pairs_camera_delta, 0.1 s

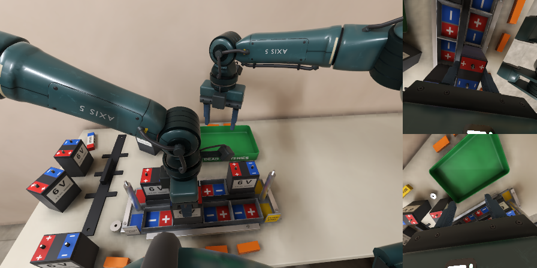R 55 -34 539, 0 75 66, 95 21 -23, 67. L -34 152 415, 0 75 66, 8 66 -74, 47. Base. Head -10 42. Camera 486, 0 -74 -67

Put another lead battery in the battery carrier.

R: position x=-21 y=+3 z=-2 rotation rx=+0.0 ry=-0.1 rz=+0.1 | L: position x=+0 y=+6 z=+5 rotation rx=+0.0 ry=+0.0 rz=-0.1 grip=-10 | base forward=+0 left=+0 turn_left=+0.0
